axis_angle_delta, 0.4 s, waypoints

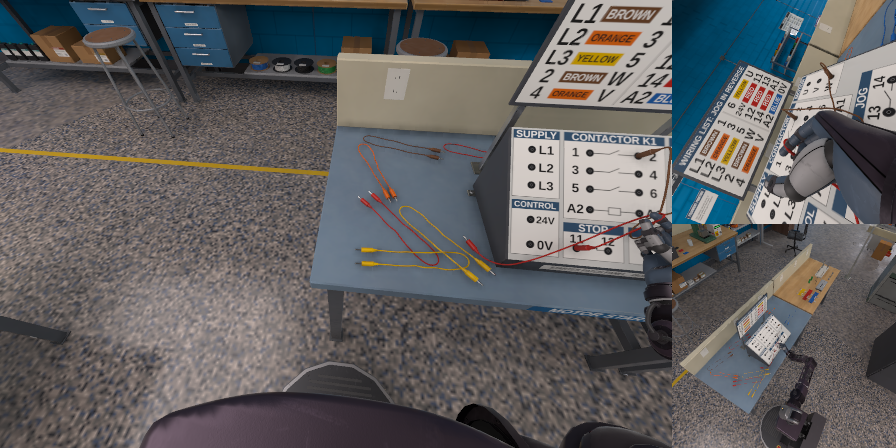R 451 -535 213, 81 48 34, 54 -83 -11, 16, tips 13 20 104, 12 60 106, 5 37 62, -8 34 55, -18 33 50. Base. Head 6 55. Camera 123 3 581, 57 7 -82, 11 -99 0

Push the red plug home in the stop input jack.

position: 0.6 -0.1 2.1; rotation: 0.93 -0.37 -0.10 17.9; gripper: 1.5; thumb: 0.0 0.0 0.0; index: 0.1 -0.1 0.0; middle: 0.0 0.0 0.0; ring: 0.0 0.0 0.0; little: 0.0 0.0 0.0
base: 0.0 0.0 0.0
